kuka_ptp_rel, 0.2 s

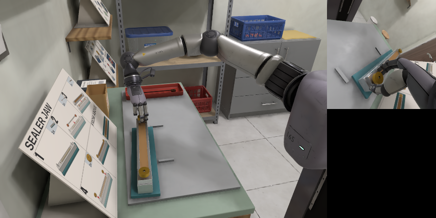R joints 118 56 43 65 151 84 75, 494 -318 88, 0 -1 -100, -14 99 -1, 36, tips 13 15 104, 20 64 105, 5 64 105, -8 34 53. Torso joints 706. Base. Camera 525 413 544, -13 -85 -51, -99 16 -1

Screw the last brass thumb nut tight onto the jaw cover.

PTP_REL {A1 -5.53, A2 -7.40, A3 3.94, A4 -8.78, A5 -6.93, A6 13.06, A7 -21.17}
GRIP(36.4)
